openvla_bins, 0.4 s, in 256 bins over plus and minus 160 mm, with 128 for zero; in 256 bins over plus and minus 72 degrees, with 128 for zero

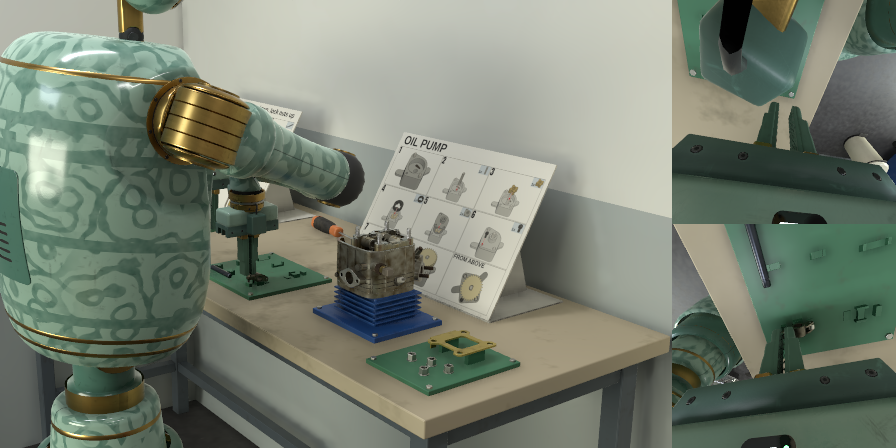R -168 84 1859, -1 96 27, 81 -15 56, 4. L -260 -1 1956, -2 96 26, -81 14 -57, 15. Base. Camera 606, 1 -97 -26

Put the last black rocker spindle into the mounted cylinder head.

128 125 127 128 128 128 9 128 128 128 128 128 128 35 128 128 128
